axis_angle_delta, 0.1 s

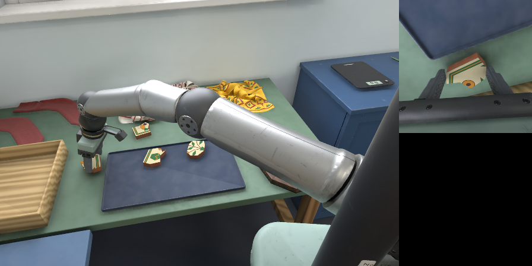R 368 706 32, 0 26 -96, -100 2 0, 70. Base. Camera -227 289 650, 77 9 -63, 9 -100 -3

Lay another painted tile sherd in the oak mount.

position: 0.5 -1.9 3.2; rotation: 0.00 0.00 1.00 3.0; gripper: 6.0
